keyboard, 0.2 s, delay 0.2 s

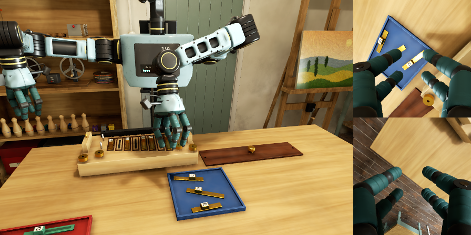R -451 250 606, 0 100 0, 80 0 -60, 27, tips 19 -22 131, 19 22 131, -19 22 131, -19 -22 131. L -10 306 526, 9 93 -36, -68 32 66, 28, tips 19 22 131, 19 -22 131, -19 -22 131, -19 22 131. Base. Camera 442, 0 40 92, 100 -1 0

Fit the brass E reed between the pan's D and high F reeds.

L> d8 f5 s14 k2 q22 j9
